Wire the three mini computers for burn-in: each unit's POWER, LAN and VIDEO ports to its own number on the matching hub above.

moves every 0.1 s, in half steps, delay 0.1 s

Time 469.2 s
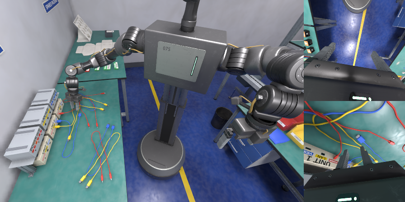C545 R365707424490595469596501471036e420629480 L580612306500600500599500514110e640527312

R578504518500422500500
R576504519500422500500
R578504520501422498500
R576502519501422498500e478458511
R575502521501422498500e474456507
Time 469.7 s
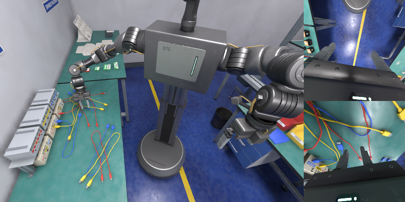C545 R384708428511595470593500536036e419622486 L580612306500600500599500514110e640527312

R572504522500422500500
R569504523500422500500
R566504521500422500500
R558504519501430498500
R550506517501444498500
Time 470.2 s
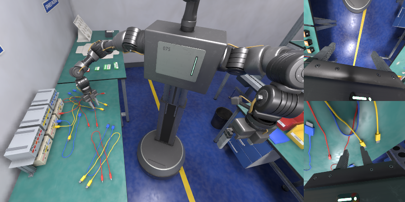C545 R401709433527595483551500586036e414614487 L580612306500600500599500514110e640527312

R533504510499464497500
R517502507498482499500
hold
hold
hold
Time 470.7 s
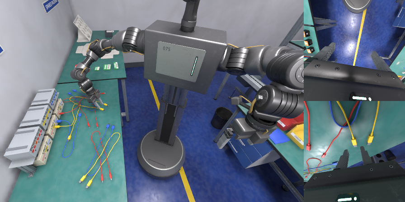C545 R408710435532595492525500597036e412612486 L580612306500600500599500513110e640527312

R501528503
R503554506502498501500
R504560505
R501546503500498500500
R500526500
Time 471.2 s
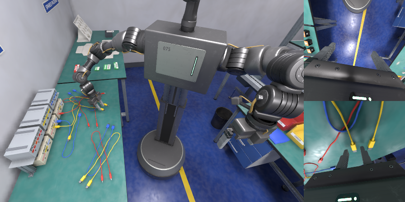C545 R409718436532595492524500597036e413617483 L580612306500600500599500514110e640527312

hold
R500500500
hold
hold
hold
